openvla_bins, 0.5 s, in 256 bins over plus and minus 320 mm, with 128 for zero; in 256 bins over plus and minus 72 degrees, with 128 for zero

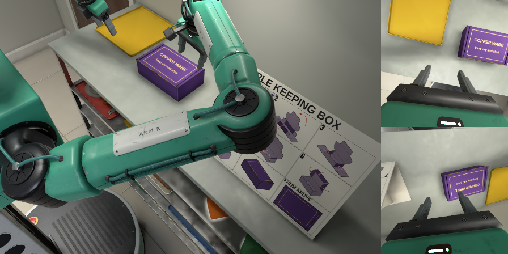R 2 -213 933, -13 45 88, -71 -66 23, 70. L -288 -341 1044, 19 44 88, 72 54 -43, 70. Base. Camera 802, 0 -62 -78

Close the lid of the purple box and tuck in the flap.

129 128 126 128 129 128 162 127 127 128 127 128 129 161 128 128 128
